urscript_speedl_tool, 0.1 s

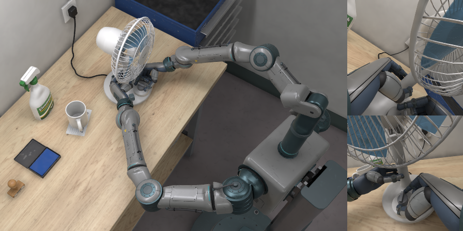R -59 1468 1032, -44 64 -63, -82 1 58, 17, tips 15 24 122, 16 75 123, 6 36 87, -9 31 78, -19 32 70. L -118 1422 1048, 41 13 90, 91 1 -41, 27, tips 15 -30 122, 21 -72 123, 4 -72 123, -12 -72 119, -28 -66 108. Camera 1517, 5 85 52, 100 -5 0

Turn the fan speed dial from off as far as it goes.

speedl(in_tool([0.000, 0.000, 0.000, -0.14, 0.00, 0.11]), a=5) # right
rq_move(216) # right
set_thumb([0.000, 0.000, 0.000]) # right
set_index([0.001, -0.023, -0.001]) # right
set_middle([0.000, 0.000, 0.000]) # right
set_ring([0.000, 0.000, 0.000]) # right
set_little([0.000, 0.000, 0.000]) # right
speedl(in_tool([-0.016, 0.000, 0.002, 0.00, 0.00, 0.00]), a=5) # left
rq_move(221) # left
set_thumb([0.000, 0.000, 0.000]) # left
set_index([0.000, 0.000, 0.000]) # left
set_middle([0.000, 0.000, 0.000]) # left
set_ring([0.000, 0.000, 0.000]) # left
set_little([0.000, 0.000, 0.000]) # left
